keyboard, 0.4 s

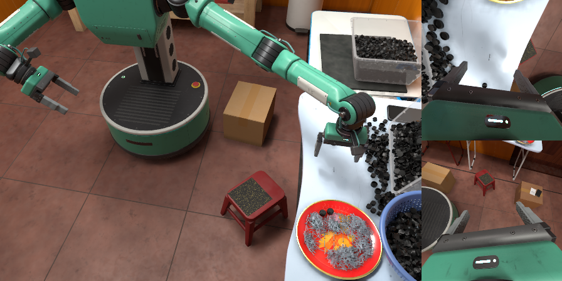R -478 687 744, 73 67 -13, 7 -26 -96, 110. L 347 848 619, -1 100 1, -98 -1 22, 110. Camera 920, -4 77 63, 100 6 0

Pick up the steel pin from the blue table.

L> d5 w4 i1 l1
